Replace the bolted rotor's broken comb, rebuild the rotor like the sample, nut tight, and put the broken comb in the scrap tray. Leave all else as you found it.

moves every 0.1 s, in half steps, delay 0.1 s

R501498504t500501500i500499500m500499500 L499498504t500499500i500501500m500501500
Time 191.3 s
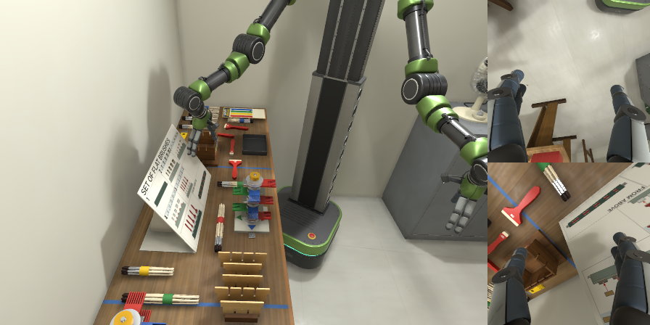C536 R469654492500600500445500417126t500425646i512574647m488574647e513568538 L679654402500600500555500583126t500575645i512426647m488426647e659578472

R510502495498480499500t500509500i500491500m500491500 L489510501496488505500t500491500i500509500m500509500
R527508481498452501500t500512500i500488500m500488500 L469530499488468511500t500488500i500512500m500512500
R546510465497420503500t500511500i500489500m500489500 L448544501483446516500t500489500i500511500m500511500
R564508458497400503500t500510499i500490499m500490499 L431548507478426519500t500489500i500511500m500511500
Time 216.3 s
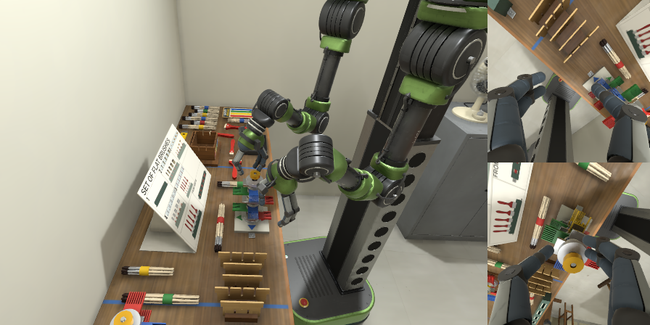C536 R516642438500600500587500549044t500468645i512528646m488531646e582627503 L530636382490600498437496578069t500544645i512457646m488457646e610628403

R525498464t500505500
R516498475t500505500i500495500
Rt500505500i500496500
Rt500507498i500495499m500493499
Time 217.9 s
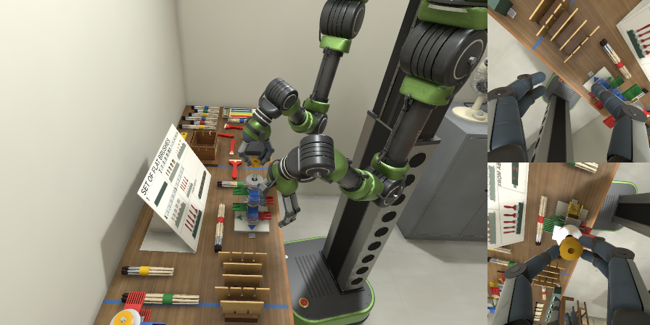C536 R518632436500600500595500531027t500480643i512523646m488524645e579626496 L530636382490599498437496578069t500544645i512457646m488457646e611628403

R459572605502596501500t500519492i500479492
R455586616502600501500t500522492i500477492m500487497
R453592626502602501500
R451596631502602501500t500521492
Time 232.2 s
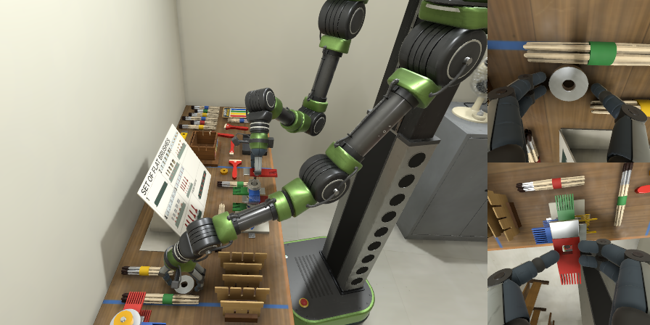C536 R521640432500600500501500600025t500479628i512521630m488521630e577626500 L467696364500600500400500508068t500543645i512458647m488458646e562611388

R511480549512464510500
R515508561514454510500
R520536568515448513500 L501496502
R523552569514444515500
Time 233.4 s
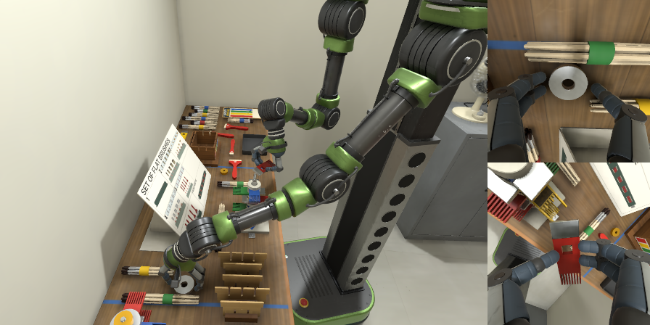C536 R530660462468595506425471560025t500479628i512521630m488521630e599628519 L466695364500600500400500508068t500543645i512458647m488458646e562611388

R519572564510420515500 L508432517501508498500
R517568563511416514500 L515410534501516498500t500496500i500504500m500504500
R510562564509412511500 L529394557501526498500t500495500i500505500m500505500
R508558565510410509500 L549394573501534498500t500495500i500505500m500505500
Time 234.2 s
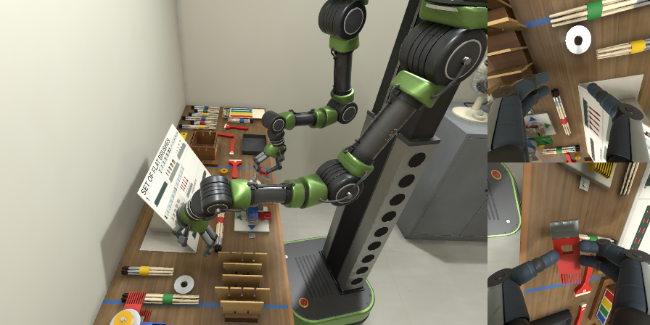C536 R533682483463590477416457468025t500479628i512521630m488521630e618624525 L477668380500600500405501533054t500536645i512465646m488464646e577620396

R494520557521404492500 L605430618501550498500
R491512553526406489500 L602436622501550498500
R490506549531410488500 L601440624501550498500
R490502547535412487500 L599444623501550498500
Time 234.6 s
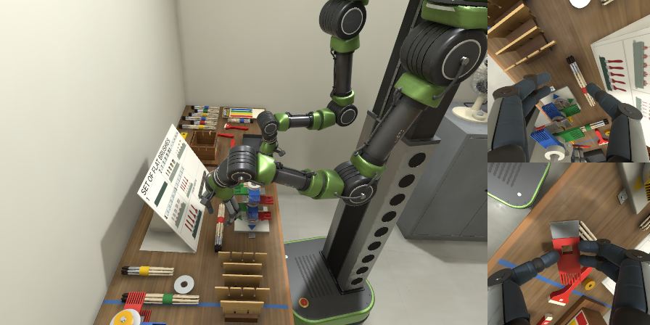C536 R532686493482594472446466423025t500479628i512521630m488521630e615625521 L494655400500600500418500558054t500536645i512465647m488465646e590625402

R489498543536416490500 L598446621502550499500
R492500541535422494500 L593452615502548499500
R494504536534430498500 L585462606502542499500
R495512530529440500500 L573478590501536498500
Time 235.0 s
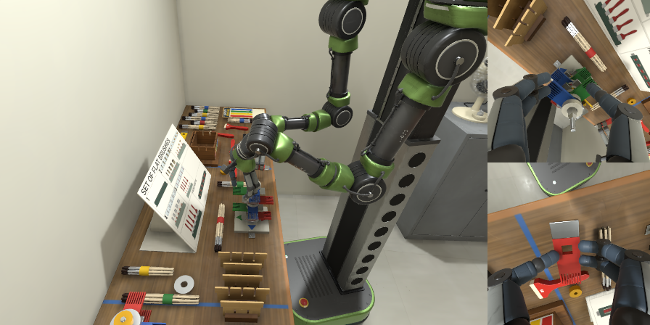C536 R531687501499599487490486401025t500479628i512521630m488521630e611626520 L510646420499600499438500579054t500536645i512465647m488465646e599627405

R499528518520458502500 L549506560501524498500
R499540510 L526530531
R501546502 L509544511
R500540500 L503542503
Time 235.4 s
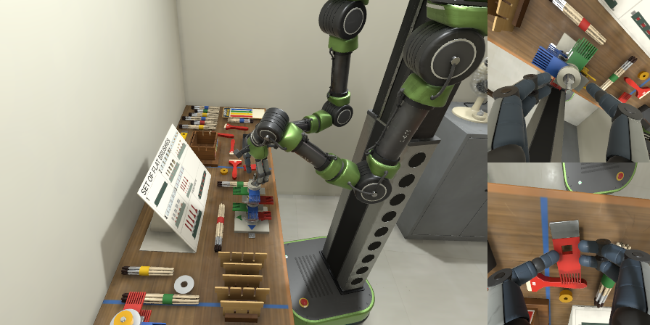C536 R530691505501600500518500402025t500479628i512521630m488521630e611626522 L520645432500600499452501588054t500536645i512465647m488465646e605628406

R501532498 L502532501
R502522499t500510495i500492497m500492497 L502522501t500496500i500504500m500504500
R502514501t500503499i500497499m500497499 L502514501t500495500i500505500m500505500
R502506501t500499500i500501500m500501500 L502508501t500495500i500505500
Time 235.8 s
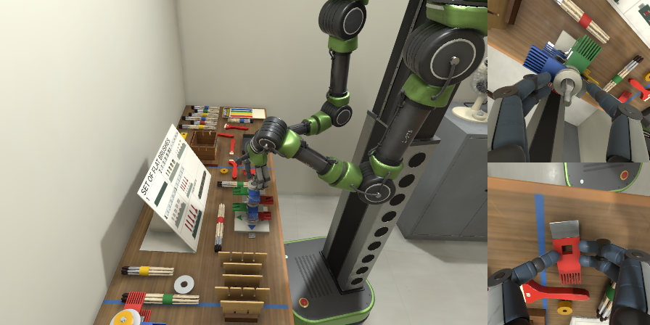C536 R530698505500600500518500402025t500479628i512521630m488521630e611626522 L520652432500600500452500588053t500535645i512466647m488465646e607628406

Rt500498500i500502500m500502500 Lt500495500i500505500m500505500
Rt500496500i500504500m500504500 Lt500495500i500505500m500505500
Rt500492500i500509500m500508500 Li500503500m500502500
Rt500493501m500507500 Lt500487496i500510497m500509498
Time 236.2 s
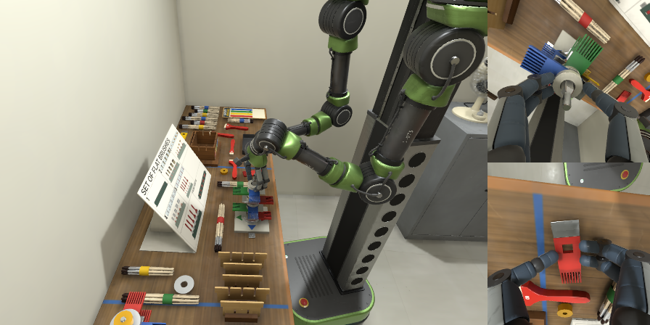C536 R530698505500600500518500402029t500477628i512522631m488523630e611626521 L520653432500600500452500588041t500530646i512471647m488471646e608628406

Rt500494501 Lt500478492i500517495m500516495
Ri500502500
Lt500482494m500515496
Rm500501500 L502496499t500485496i500515496m500514497
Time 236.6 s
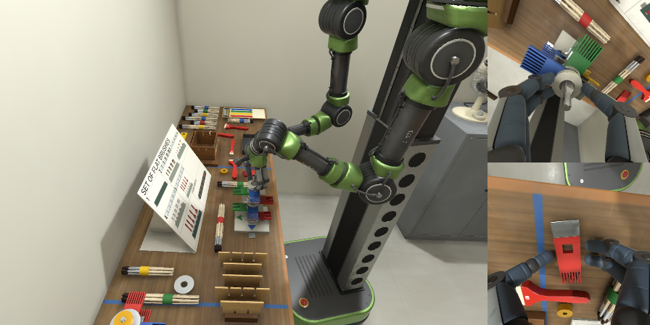C536 R530698505500600500518500402043t500469629i512530631m488529631e611626521 L520653432500600500452500588037t500526644i512472646m488472646e608628406

L502488499m500513497
L502474499t500486496
R502496499 L502454501i500514497m500512497
R502490499 L502434501t500486496i500513497
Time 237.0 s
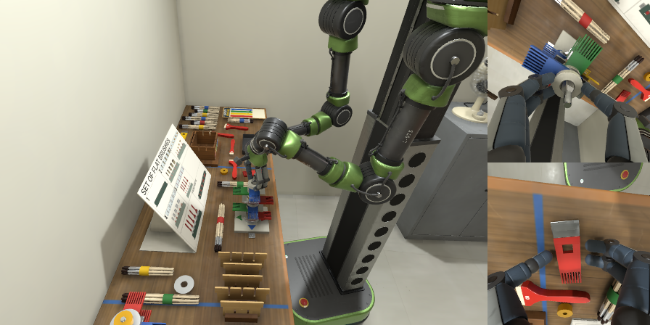C536 R530698505500600500518500402044t500469629i512530631m488530631e611626521 L520651432500600500452500588038t500527645i512472646m488472646e607628406

R502484501 L502412501t500487496m500511497
R501474496500498500500 L499400498500502500500
R498456472500482500500 L487410486500504500500t500487497
R496436443498466499500 L473434471500510500500
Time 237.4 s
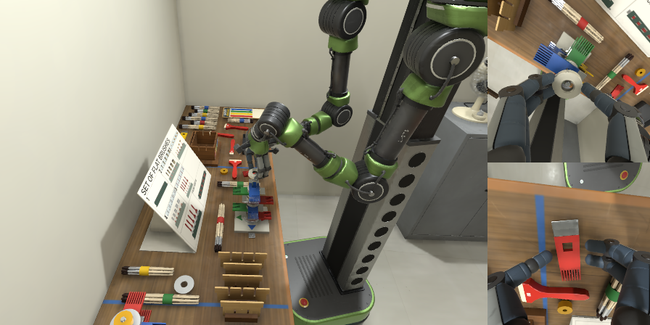C536 R530696505500600500518500402044t500469630i512530631m488530631e611626522 L520638432500600500452500588038t500527645i512472646m488472646e601628407

R492418412498448499500 L454474451499514502500
R492410391498438501500 L438512434499518502500
R492406379499430502500 L427546422499522502500
R492406371500426500500 L421566414501524502500
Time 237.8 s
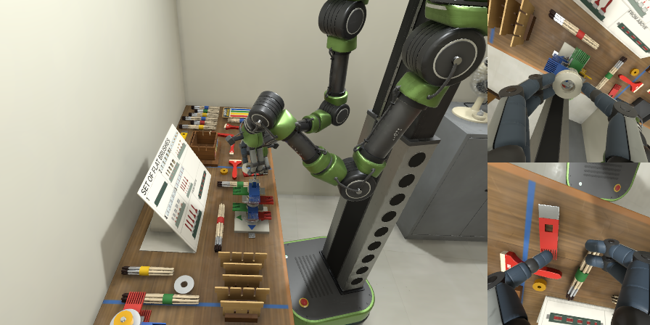C536 R528684493500600500542500409044t500469630i512530631m488530631e608626524 L513631425499600500459500591038t500527645i512472646m488473646e591626406

R490404366500424500500 L416580411501524502500t500487496i500511497m500510498
R488406363498424499500 L414588408501524502500
R487408361498424499500 L414592408501524502500t500488497m500509498
R485412360498426499500 L418596409501526504500m500510498
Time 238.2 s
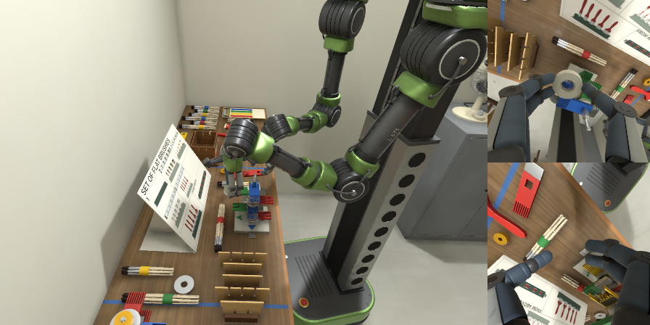C536 R527668470500600500577500436044t500469630i512530631m488530631e599628521 L498644411499600501472499596038t500527645i512472646m488472646e583623402

R482418361500428500500 L424598411501526504500t500488497i500512497
R479426365500432500500 L433602416499526502500
R479438373500438500500 L447606424499526502500
R480456390498448499500 L464610437498528499500
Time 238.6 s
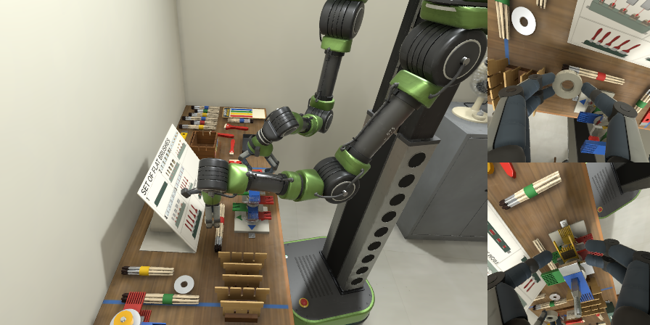C536 R523654446500600501597500475044t500469630i512530631m488530631e588628507 L485661395498600502487498599038t500527645i512472646m488472646e571618395

R486492427498466499500 L486614454496528499500
R494524465 L504612472494528498500
R500540492 L510598488496520499500
R503540503 L509576498
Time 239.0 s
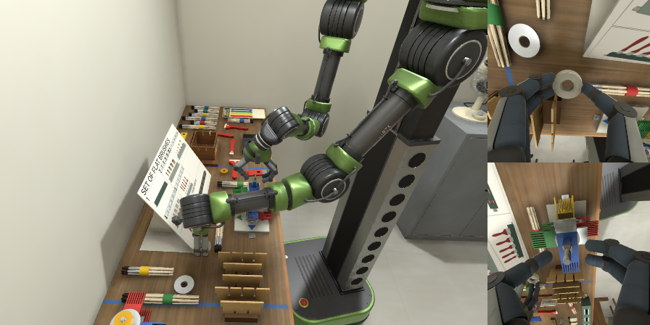C536 R520651431500600501600500498044t500469630i512530631m488530631e582627498 L480681386500600501503499600038t500527645i512472646m488472646e562612391

R503532503 L504556501
R501524502 L504542501
L502530501
R501508502 L502522501t500491498i500509498m500507498
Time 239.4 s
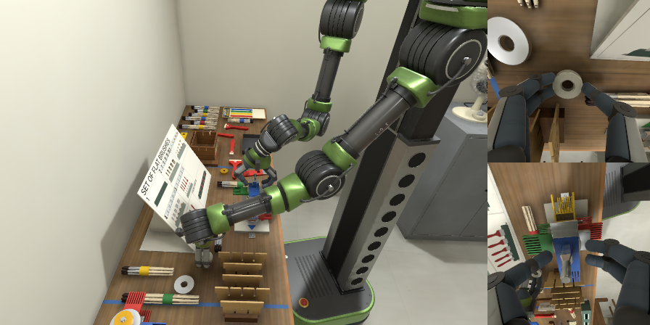C536 R521657431500600500600500498044t500469630i512530631m488530631e583627500 L481693385500600500508500600038t500527645i512472646m488472646e558609389

L501512502t500497499i500503499m500503499
Rt500504500i500496500m500496500 L501506502t500501500i500499500m500499500
Rt500511500i500489500m500489500 L501500502t500502500i500498500m500498500
R502498501t500505498i500496499m500496499 Lt500503500i500497500m500497500
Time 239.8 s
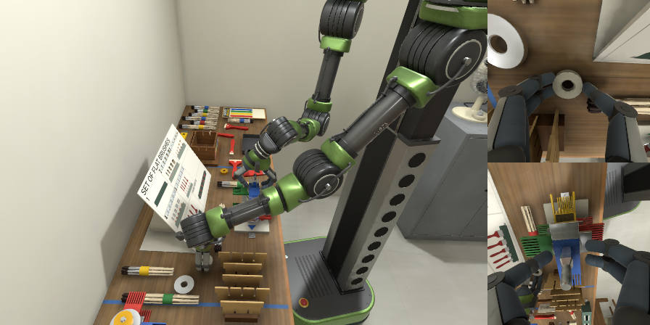C536 R521658431500600500600500498043t500469630i512529631m488530631e583627500 L481696385500600500508500600040t500529645i512471646m488472646e557607389

Rt500502500i500498500m500498500 Lt500504500i500496500m500496500
Rt500501500i500499500m500499500 Lt500506500i500495500m500495500
Rt500505499i500496499m500496499
hold
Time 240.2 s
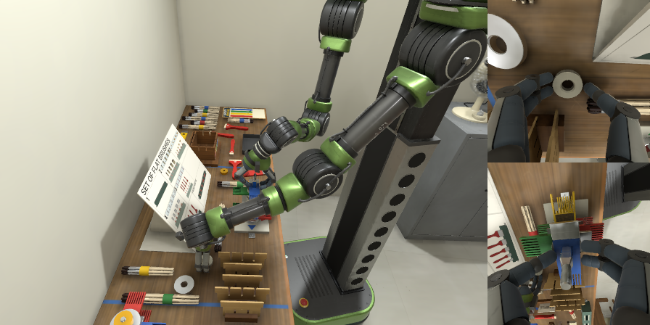C536 R521658431500600500600500498032t500475629i512524630m488524630e583627500 L481696385500600500508500600048t500533645i512468646m488468646e557607389

hold
Rt500503499i500497500m500498500
Rm500497500
Rt500504498i500496499m500497499
R501498502t500505498m500496499
Ri500495498
R501496502t500506497m500495498
R501494502t500507497
Rt500508497i500494498m500494498
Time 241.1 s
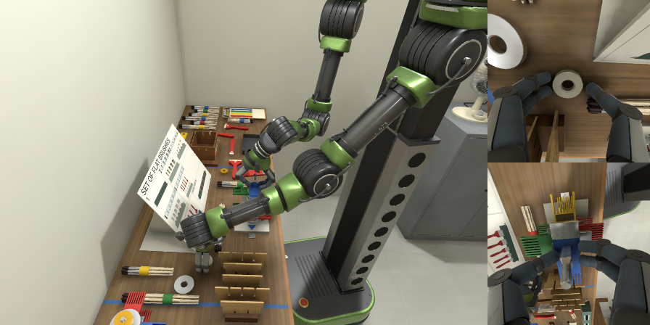C536 R520658431500600500600500498025t500479628i512521630m488521630e583627500 L481696385500600500508500600053t500536645i512465646m488466646e557607389

R502492501
Rt500509496i500493497m500493497
R502494501i500492497m500492497
Rt500510495i500492496
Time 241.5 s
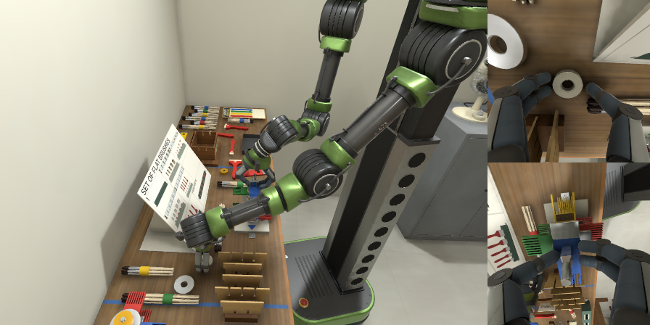C536 R520657431500600500600500498025t500479629i512521631m488521630e583627500 L481696385500600500508500600053t500536645i512465646m488466646e557607389

R501496502i500491496
R501496502t500511494m500491496
Rt500512494i500490496
Rm500490496
Ri500490495
R502498501
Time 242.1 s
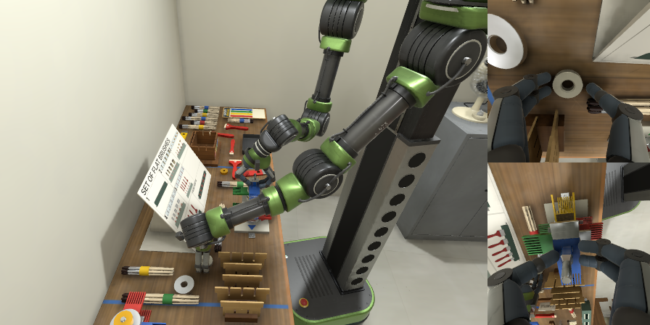C536 R520656431500600500600500498025t500479629i512521631m488521631e583627500 L481696385500600500508500600053t500536645i512465646m488466646e557607389

hold
R502492501
R501480502
R501460502
R501440502
R502418501
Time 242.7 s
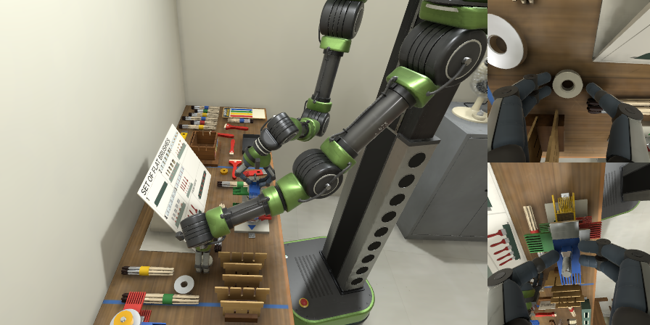C536 R520654431500600500600500498025t500479629i512521631m488521631e583627499 L481696385500600500508500600053t500536645i512465646m488466646e557607389

R502400501
R503398511500506500500 L502494501
R504412528498516499500 L502488501
R507444554498530499500 L504478501
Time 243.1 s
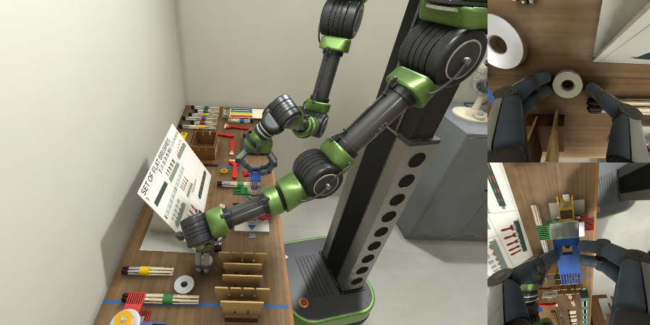C536 R520639432500600500600500498025t500479629i512521631m488521631e579626494 L481696385500600500508500600053t500536645i512465646m488466646e557607389

R510478578498540501500 L503466503
R511508597498550501500 L499444504501496502500
R512532608498554501500 L492416506505490504500
R513552612498558499500 L492394514507484506500
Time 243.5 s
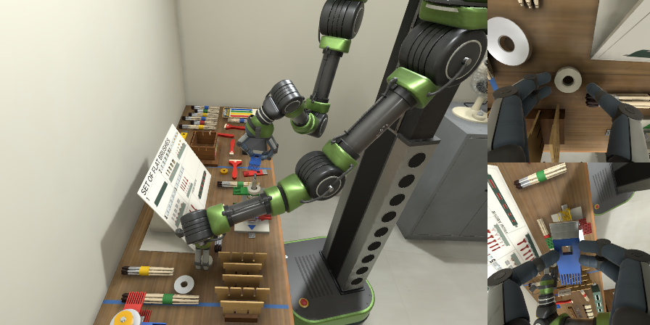C536 R521633443500600498597500477025t500479629i512521631m488521631e580626497 L481691385500600501507499600053t500536645i512465646m488466646e560610390

R517568613500558500500 L500386529508478507500
R517578613500558500500 L521390550507474506500
R519588612502558499500 L546402572503472503500
R520592610502558499500 L569414591500470500500
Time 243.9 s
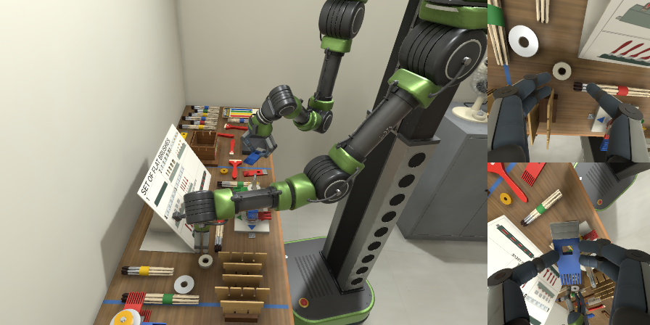C536 R523643462499600497584499446025t500479629i512521631m488521631e589628511 L480673389495600504496496600053t500536645i512465646m488466646e567615392

R520598610502558499500 L586424605499468498500
R518598608502556501500 L596432612497466495500
R519600606502556499500 L602438613497466495500
R518598603502554499500 L605444612498468493500
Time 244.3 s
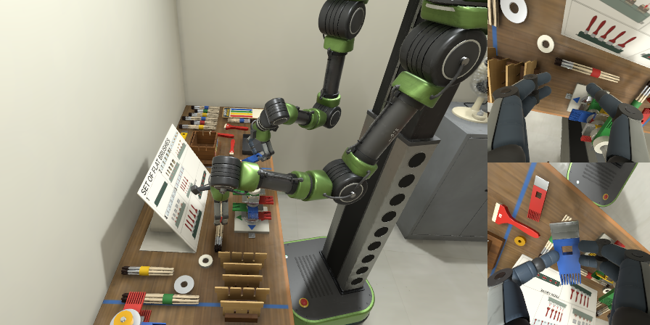C536 R526660480499600498561499420025t500479629i512521631m488521631e601628521 L493659405495600502478497597053t500536645i512465646m488466646e583623400

R519598599502554499500 L606450608500468494500
R517596592502550499500 L602458601500472494500
R516592582502544499500 L597468587499474496500
R513584562502534499500 L577488564499482496500
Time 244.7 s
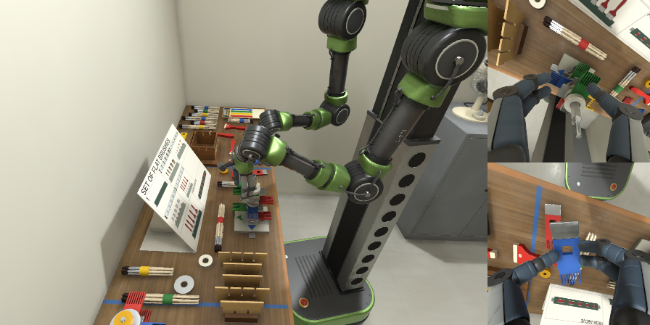C536 R529677498500600499532499405025t500479629i512521631m488521631e610626523 L510650424498600500460499592053t500536645i512465646m488466646e598627406

R508572536 L546518536
R504560514502508501500 L519538514501496498500
R501548502 L505544504
R502536501 L502538501
